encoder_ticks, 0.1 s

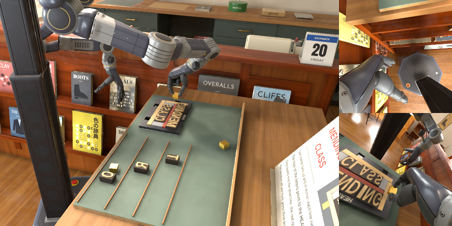R joints 8 71 -90 44 110 -97 -120, 465 -39 79, -4 1 -100, -91 41 4, 9, tips 15 30 124, 15 62 125, 7 45 63, -10 42 56, -22 42 51. L joints 20 -42 -15 125 0 -80 0, 164 127 -9, -52 -22 -82, -84 -3 54, 96, tips 15 12 123, 21 -106 124, 4 -106 125, -13 -107 122, -28 -104 102. Torso joints 673. Base. Camera 263 -1153 645, 13 85 -51, 99 -14 3
2135,2859,1029,2546,3304,947,683,9,15,30,124,15,62,125,7,45,63,-10,42,56,-22,42,51,2271,1566,1876,3469,2042,1143,2052,96,15,12,123,21,-106,124,4,-106,125,-13,-107,122,-28,-104,102,673,0,0,2048

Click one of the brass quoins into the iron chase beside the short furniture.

2086,2856,1035,2471,3302,950,649,0,19,64,109,22,29,109,7,45,63,-10,43,56,-21,41,51,2271,1565,1876,3468,2043,1145,2053,96,15,12,123,21,-106,124,4,-106,125,-13,-107,122,-28,-104,102,673,0,0,2048
